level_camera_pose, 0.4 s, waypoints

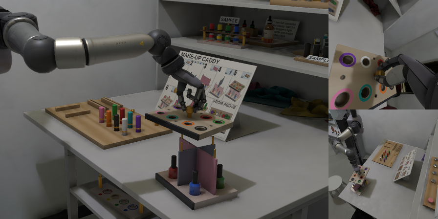R 76 340 1123, -4 100 -3, 100 4 2, 13, tips 13 27 104, 20 51 105, 5 55 105, -9 36 47. Base. Camera 1327, 1 30 96, 100 -2 0
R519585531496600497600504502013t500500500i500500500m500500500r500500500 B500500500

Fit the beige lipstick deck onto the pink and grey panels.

R525590521496600497598503483000t501515495i499494498m500491496
